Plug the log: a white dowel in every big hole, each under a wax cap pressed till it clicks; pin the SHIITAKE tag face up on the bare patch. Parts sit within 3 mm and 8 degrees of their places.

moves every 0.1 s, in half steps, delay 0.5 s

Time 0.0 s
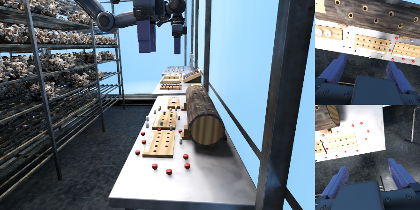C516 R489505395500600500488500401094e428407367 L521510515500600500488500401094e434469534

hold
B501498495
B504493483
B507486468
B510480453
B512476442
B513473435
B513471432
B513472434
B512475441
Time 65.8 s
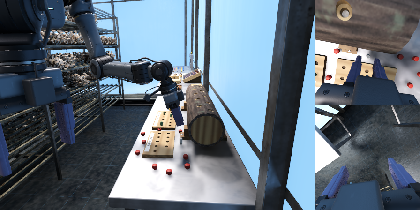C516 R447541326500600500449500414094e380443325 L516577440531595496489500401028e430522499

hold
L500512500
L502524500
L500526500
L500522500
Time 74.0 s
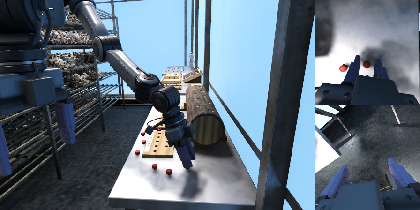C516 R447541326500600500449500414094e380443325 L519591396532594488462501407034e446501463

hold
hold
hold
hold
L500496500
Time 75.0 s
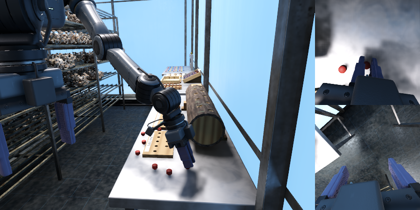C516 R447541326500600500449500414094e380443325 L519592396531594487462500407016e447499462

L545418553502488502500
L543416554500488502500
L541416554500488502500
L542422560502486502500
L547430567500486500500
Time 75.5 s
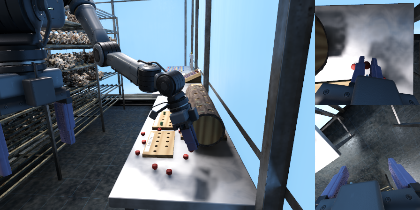C516 R447541326500600500449500414094e380443325 L524577401532594489466500406016e444506470

L549458578500486498500
L548488584500486498500
L538506570500488498500
L526512549500492498500
L512510524500496498500
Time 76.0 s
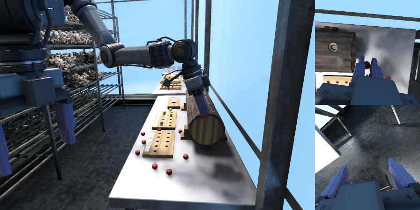C516 R447541326500600500449500414094e380443325 L536555417532595492478500403016e449508478

L505504509
hold
hold
L498514498
L498524498
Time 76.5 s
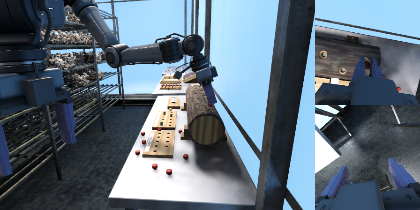C516 R447541326500600500449500414094e380443325 L546553435534594496488500401016e452509486

L498524498
L500520498
L500520500
L498518500
L496516499
L496514499
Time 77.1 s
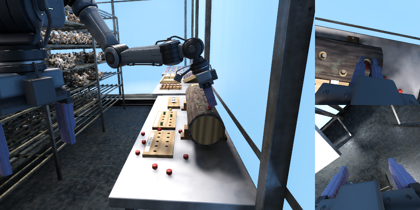C516 R447541326500600500449500414094e380443325 L546556435534594496488500401016e452509486

L498506500
L498496500
L498494500
hold
hold
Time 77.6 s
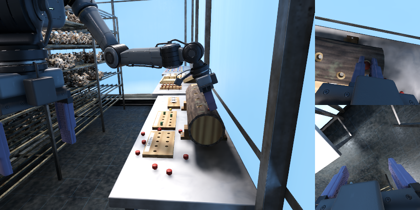C516 R447541326500600500450500414094e380443325 L546559435534594496488500401016e451510486

hold
L498494500500500500510
hold
hold
hold
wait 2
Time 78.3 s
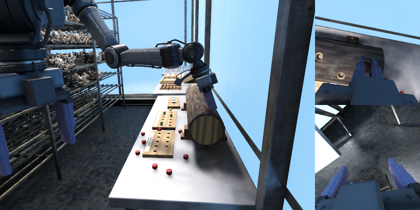C516 R447541326500600500449500414094e380443325 L546558435534594496488500401016e451510486

L497492495502500500508
L494478491
L478474476500504498500
L455486453501506496500
L437502434501508494500
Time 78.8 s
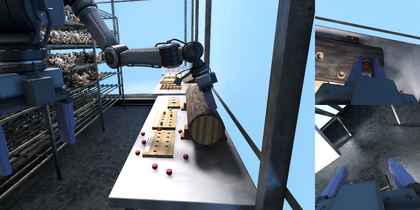C516 R447541326500600500449500414094e380443325 L546558435534594496488500401026e451510486

L432512427499510492500
L434524427499512492500
L437540430499510492500
L441554433497510493500
L444560437497510493500
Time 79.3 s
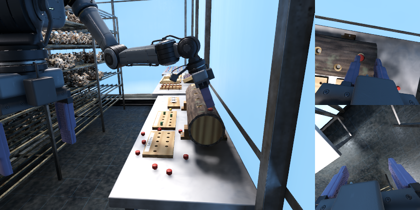C516 R447541326500600500450500414094e380443325 L540554429536593496485501401034e450511486

L448564440497510493500
L449568442497512493500
L447570444497512495500
L447570446497512495500
L454558453497510495500
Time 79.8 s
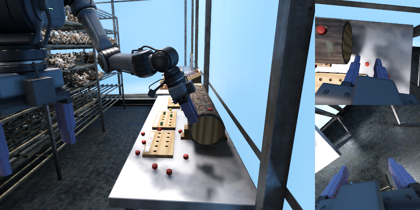C516 R447541326500600500449500414094e380443325 L523562410542590492476502403034e443514483

L466542465496506497500
L479526480496504499500
L491510492498502500500
hold
L502500500
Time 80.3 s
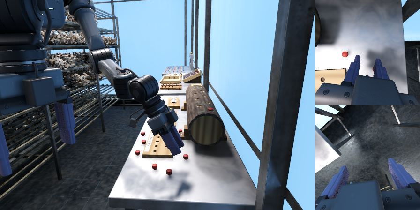C516 R447541326500600500449500414094e380443325 L508581394546588485466501406034e436513475

hold
hold
L502508500
L502518498500502500500
L502520498
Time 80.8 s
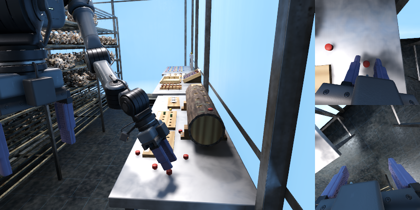C516 R447541326500600500450500414094e380443325 L503587389547587482463500407034e433513472

L500516498
L500508498
hold
hold
L500500502500500500466
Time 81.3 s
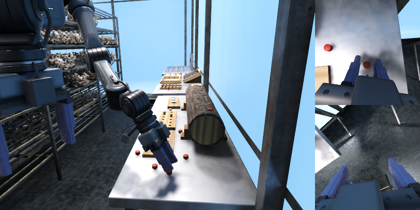C516 R447541326500600500449500414094e380443325 L504589389547587481463500407034e434512471

hold
hold
hold
hold
hold
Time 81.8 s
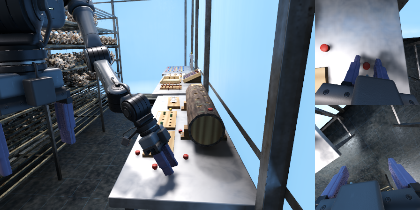C516 R447541326500600500449500414094e380443325 L504591388546587481462500407034e434511469

L500498500
L500480500
L503458505
L516446523500498502500
L530442546500496502500
L540436562500496502500
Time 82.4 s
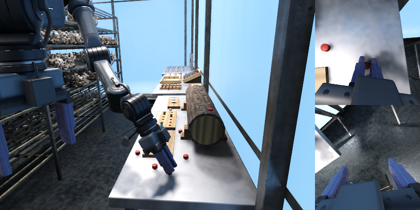C516 R447541326500600500449500414094e380443325 L504592389546587481462500407016e434511470

L540432570500494502500
L540432572500494502500
L540436574500494502500
L539442580500492502500
L542446583500492502500
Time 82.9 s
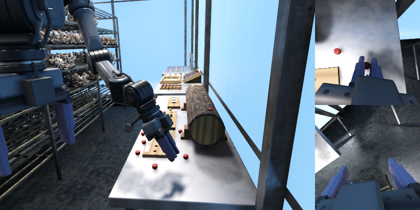C516 R447541326500600500449500414094e380443325 L507580394546587481464499407016e434515477

L546454585500492500500
L552458586502490498500
L554466587502490498500
L560474586500490498500
L562482586500490498500
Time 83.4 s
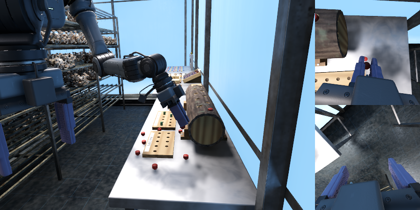C516 R447541326500600500449500414094e380443325 L518562414545588483469498405016e436519492

L564488587502488498500
L561500588502488498500
L556508585501490496500
L541514568500492498500
L526512547502494498500
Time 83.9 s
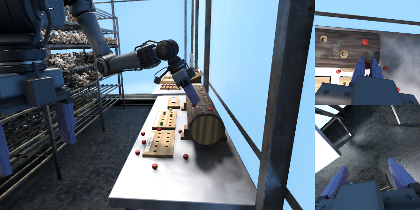C516 R447541326500600500450500414094e380443325 L532552438547587487477498403016e437520500

L514506523
hold
hold
hold
L500512500
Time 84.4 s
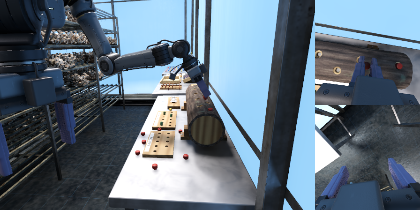C516 R447541326500600500450500414094e380443325 L547552461549587493487499401016e440519502

L500524498
L500524498
L500518498
L500518500
L498520500
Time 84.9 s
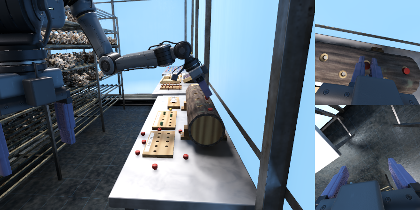C516 R447541326500600500449500414094e380443325 L549553464550586494488501401016e440519503

L498518502500500502500
hold
L498506500
L498498500
L498496500
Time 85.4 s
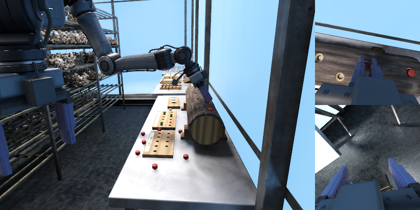C516 R447541326500600500449500414094e380443325 L550558463550586494488500401016e439519502

hold
hold
hold
L498496500500500500510
hold
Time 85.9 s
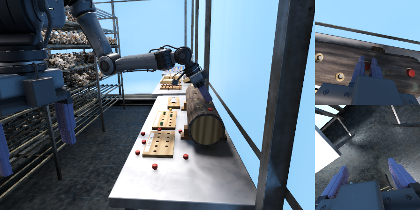C516 R447541326500600500450500414094e380444325 L549558463550587494488500401016e440519502

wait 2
L500498500
hold
L499490496500500500508
L492476490500498502500
L475476471499496506500
